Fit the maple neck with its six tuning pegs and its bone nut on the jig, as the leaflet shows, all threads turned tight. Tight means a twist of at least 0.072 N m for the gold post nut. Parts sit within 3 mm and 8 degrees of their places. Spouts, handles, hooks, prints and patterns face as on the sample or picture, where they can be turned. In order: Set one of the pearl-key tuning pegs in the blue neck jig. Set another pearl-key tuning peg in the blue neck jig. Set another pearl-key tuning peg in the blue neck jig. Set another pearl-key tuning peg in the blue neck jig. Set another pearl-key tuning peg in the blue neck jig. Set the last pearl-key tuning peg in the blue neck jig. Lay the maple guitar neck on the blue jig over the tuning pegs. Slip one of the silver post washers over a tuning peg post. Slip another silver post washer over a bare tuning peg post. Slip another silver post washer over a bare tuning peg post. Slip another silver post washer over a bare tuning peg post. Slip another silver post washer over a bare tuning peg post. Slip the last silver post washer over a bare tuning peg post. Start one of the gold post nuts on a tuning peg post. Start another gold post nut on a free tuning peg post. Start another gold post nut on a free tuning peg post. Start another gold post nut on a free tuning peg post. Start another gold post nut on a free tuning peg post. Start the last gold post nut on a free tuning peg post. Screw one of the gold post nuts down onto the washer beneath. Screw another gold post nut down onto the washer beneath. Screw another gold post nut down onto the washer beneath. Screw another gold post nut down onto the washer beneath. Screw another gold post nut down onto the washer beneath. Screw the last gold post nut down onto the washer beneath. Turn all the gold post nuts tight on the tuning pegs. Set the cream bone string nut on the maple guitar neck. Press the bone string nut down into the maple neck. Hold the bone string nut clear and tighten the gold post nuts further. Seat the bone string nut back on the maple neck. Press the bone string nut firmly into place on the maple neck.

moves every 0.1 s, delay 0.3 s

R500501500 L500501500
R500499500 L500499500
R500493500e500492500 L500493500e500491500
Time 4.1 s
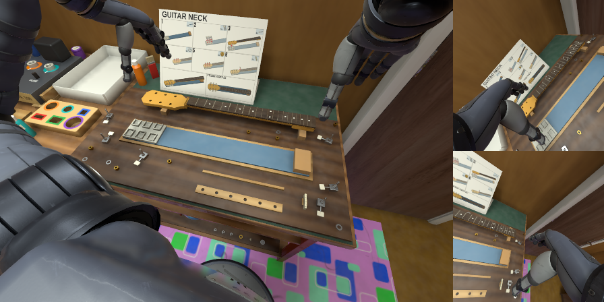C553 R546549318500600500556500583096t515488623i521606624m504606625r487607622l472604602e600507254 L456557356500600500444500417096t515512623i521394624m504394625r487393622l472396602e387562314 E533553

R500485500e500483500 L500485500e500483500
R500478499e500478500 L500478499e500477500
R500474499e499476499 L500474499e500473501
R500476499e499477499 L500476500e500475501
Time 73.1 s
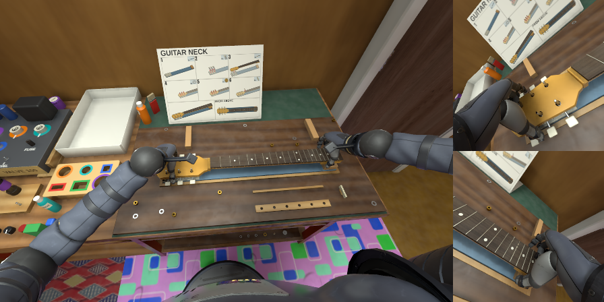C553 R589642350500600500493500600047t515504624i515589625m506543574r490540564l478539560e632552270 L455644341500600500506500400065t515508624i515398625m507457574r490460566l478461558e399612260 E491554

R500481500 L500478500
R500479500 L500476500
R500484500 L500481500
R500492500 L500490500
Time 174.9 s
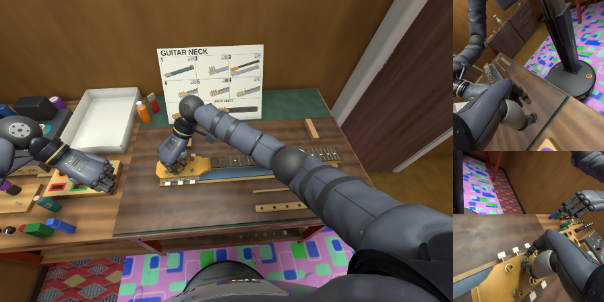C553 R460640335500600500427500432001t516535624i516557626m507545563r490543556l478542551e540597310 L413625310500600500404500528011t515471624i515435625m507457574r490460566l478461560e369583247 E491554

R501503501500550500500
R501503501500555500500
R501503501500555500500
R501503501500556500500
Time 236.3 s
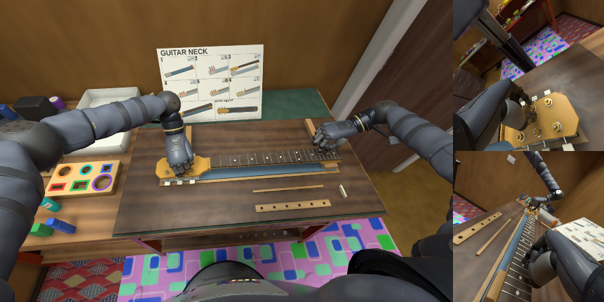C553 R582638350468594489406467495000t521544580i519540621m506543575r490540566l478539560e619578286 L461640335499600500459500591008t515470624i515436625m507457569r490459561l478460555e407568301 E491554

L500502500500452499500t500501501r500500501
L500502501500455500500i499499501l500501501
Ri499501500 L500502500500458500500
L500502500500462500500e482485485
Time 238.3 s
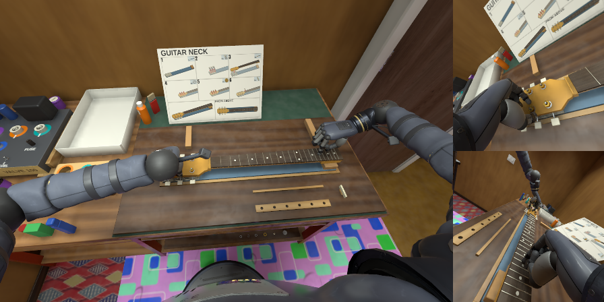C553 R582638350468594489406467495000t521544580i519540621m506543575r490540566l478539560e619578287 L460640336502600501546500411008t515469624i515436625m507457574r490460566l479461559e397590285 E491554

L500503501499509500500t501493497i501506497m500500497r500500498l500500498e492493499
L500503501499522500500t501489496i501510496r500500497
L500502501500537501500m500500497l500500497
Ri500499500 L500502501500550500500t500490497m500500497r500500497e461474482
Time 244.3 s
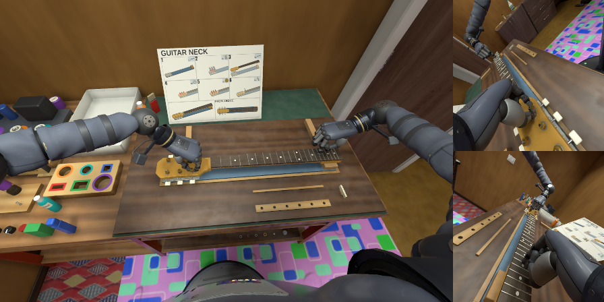C553 R582638350468594489406467495000t521544580i519540621m506543575r490540566l478539560e619578287 L471640336500600500405500533002t516466624i516442626m507455564r490458558l479459552e396568295 E491554

L500502500500554501500t500493498i501506498
L500502500500555501500t500492498e545493519
Ri500499500 L500502500500556501500t500493498m500499499r499499499l500499499e544488517
L500502501500555501500t499491498i501507498m500499498
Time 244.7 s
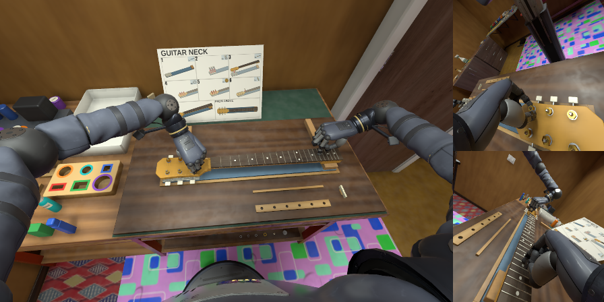C553 R582638350468594489406467495000t521544580i519540621m506543575r490540566l478539560e619578287 L471640336501600500455500589002t515467624i516443625m507456567r490459559l479460554e414570304 E491554

L501502501500546501500m500499498r500499498l500499498e527490507
L501502501501534501500t499493498i501506498
L500501501501519501500t499498499i500503499r500500499l501500500
Lt500501500i500499500m500500501r500500501l500500501
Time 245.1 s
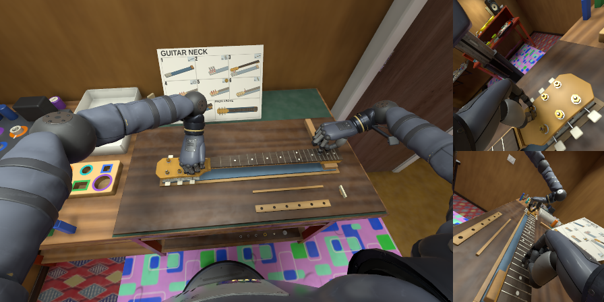C553 R582638350468594489406467495000t521544580i519540621m506543575r490540566l478539560e619578287 L471640336501600499529500596002t516466624i516443625m507455565r490458558l478459553e429565310 E491554

Lt500502500i500498500
Ri500501500 Lt500503500i500497500
Lt500504500i500497500
Lt500502500i499497500m500501501
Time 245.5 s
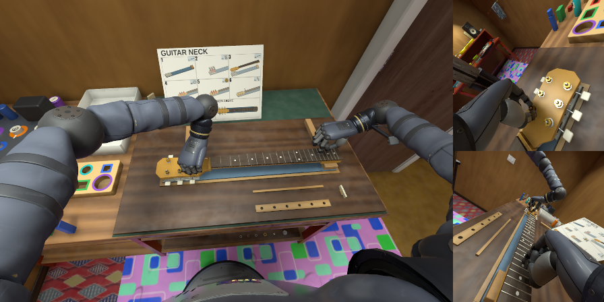C553 R582638350468594489406467495000t521544580i519540621m506543575r490540566l478539560e619578287 L471640336500600500544500590006t516468624i516440625m507455566r490458559l478459553e431564310 E491554

Li499497500m500502504r500500502l500500502
L500502500500498500500t499500500m500501505r500500503l501503503
Ri500499500 L500501500500489500500i500498500m500500505r500502505l501502504
L501501501500478500500
L501502501500464500500m499500502r500502503e484505496
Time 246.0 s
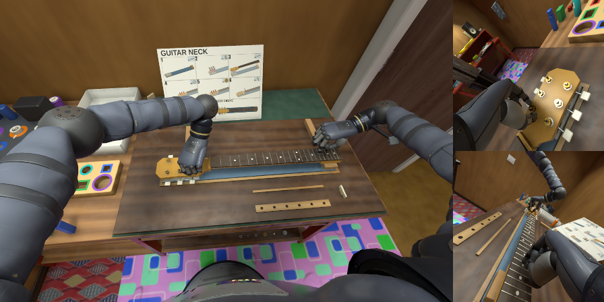C553 R582638350468594489406467495000t521544580i519541621m506543575r490540566l478539560e619578287 L471640336500600500544500590008t516470624i515437625m507457568r490458560l478459554e431564310 E491554

L500502500500453500500m499500502r500500502l500500502
L499501501500448500500r500500502e463504489
L500501501500446499500
L500501501500447499500
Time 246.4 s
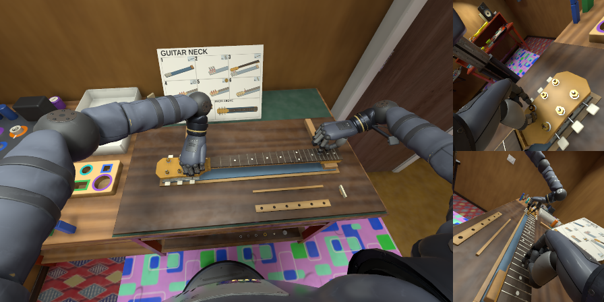C553 R582638350468594489406467495000t521544580i519540621m506543575r490540566l478539560e619578287 L471640336499600500505500600009t515470624i515436625m506457572r490460564l479461558e424566308 E491554

L500501500500448499500e454500478
L500501500500449500500
Ri499501500 L500502501500451500500
L500502501501453499500e466493478
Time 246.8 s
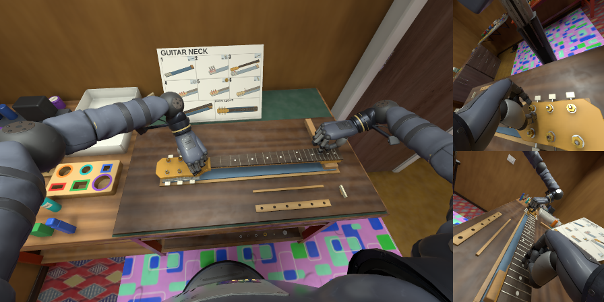C553 R582638350468594489406467495000t521544580i519540621m506543575r490540566l478539560e619578286 L471640336500600500433500574010t515470624i515436625m506457574r490460566l478461559e406568301 E491554

L500502500501456499500
L500501500500462500500e480481488
L501502501500467500500e490474497
L501502501500469500500i499500500
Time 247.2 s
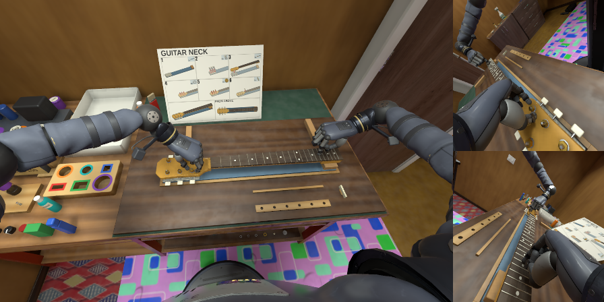C553 R582638350468594489406467495000t521544580i519540621m506543575r490540566l478539560e619578287 L471640336500600500401500512009t515470624i516436625m506457574r490460566l478461559e391565293 E491554

Ri499500500 L500502500500472500500e496482499
Ri500499500 L500502500500475500500i499499500e496500496
L500502500500474500500
Ri500498499 L500502501500470500500
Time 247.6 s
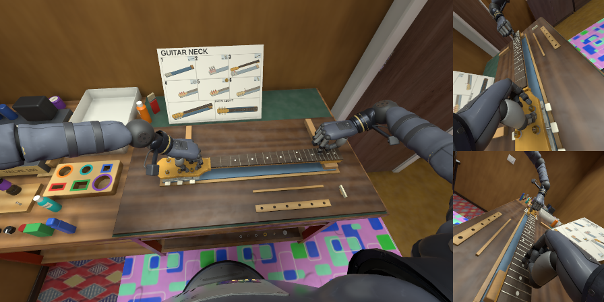C553 R582638350468594489406467495000t521544580i519541621m506543575r490540566l478539560e619578287 L471640336500600500407500464009t515470624i515436625m506457574r490460566l478461559e388555292 E491554

L500502502500465500500
L500502502500459500500
L499502502500454501500
L499501502500450501500e521530508
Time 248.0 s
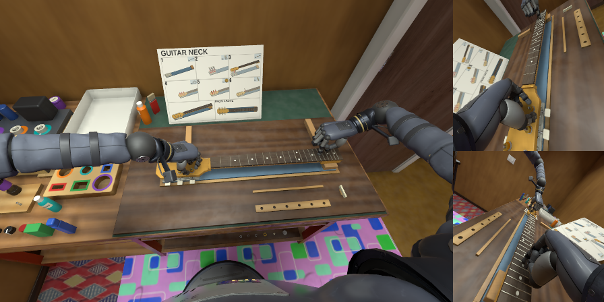C553 R582638350468594489406467495000t521544580i519540621m506543575r490540566l478539560e619578287 L471640336500600500429500430009t515470624i515436625m506457574r490460566l478461559e386564288 E491554

L500501501501448501500
L501502501501447501500e537526518
L501502500500446501500t500498500i500501500
L501501500499453501500t500495500i500504500
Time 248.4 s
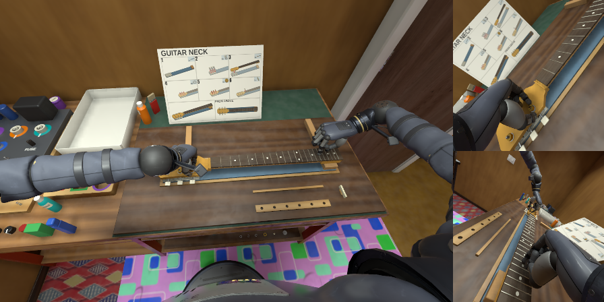C553 R582638350468594489406467495000t521544580i519540621m506543575r490540566l478539560e619578287 L471640336501600500489500401010t515470624i515436625m506457574r490460566l478461559e393578289 E491554

L501502499499464501500t500495500
Ri500499500 L501502500499479501500i501505500
L500502500500493501500t500496499i500504499e507500504
L500502500500508501500t501492498i501508498m500500498r500500498l501500498
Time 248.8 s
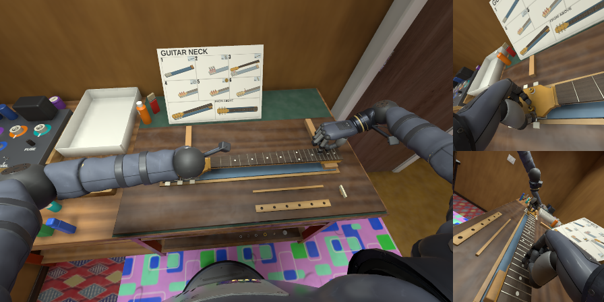C553 R582638350468594489406467495000t521544580i519540621m506543575r490540566l478539560e619578287 L471640336501600500561500421004t515467625i515438625m506456574r490460566l478461559e408588294 E491554

L500502501499520500500t502487496i502511496m500500497r500500497
Ri500500499 L500502501499533500500t501488496i502511496m500500497r500500497l501499497
Ri500501500 L500502501500545500500t501488496i502511496m500500497r500500497e463477488
L500502501500552500500t500488496m500500497r500500497l500500498
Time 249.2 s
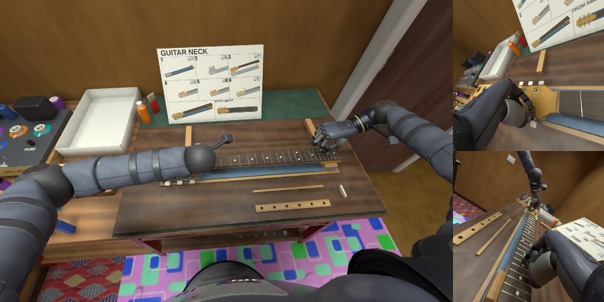C553 R582638350468594489406467495000t521544580i519540621m506543575r490540566l478539560e619578287 L471640336500600500560500420001t515465624i516441625m506456573r490460565l479461558e407586294 E491554

L500502501500553500500m500500497r500500497l500500498e463471484
L501502501500552499500
L501502501499550499500m500500497r500500497l500499498
Ri499500500 L501503500499547499500e488467500
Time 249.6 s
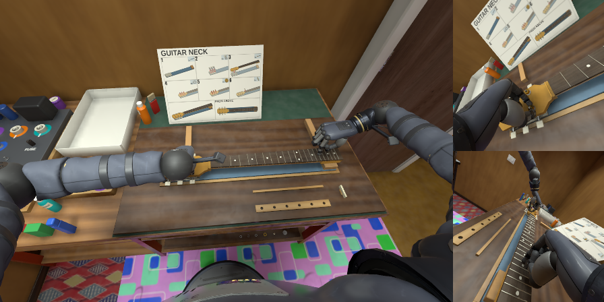C553 R582638350468594489406467495000t521544580i519540621m506543575r490540566l478539560e619578287 L471640336499600500488500401000t516464624i516442625m506456568r490460561l479460555e392576289 E491554

L501503500499544499500m500500497r500499497l500499498e498458510
L501503500500537499500e507455516
L501502501500529499500m500499497l500499498
Ri500499500 L500502501500524500500r499499499e508484509
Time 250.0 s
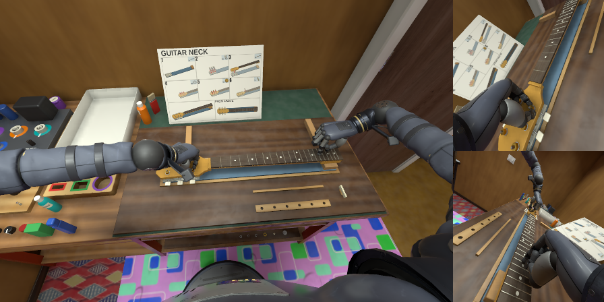C553 R582638350468594489406467495000t521544580i519540621m506543575r490540566l478539560e619578287 L471640336499600500432499427000t515464624i516442625m506456566r490460558l479459553e386561289 E491554

Ri500499500 L501502502500523500500e500512499
L501502501500527500500e497534493
L501502500500531500500r500498499
Ri499500500 L501502500499535500500
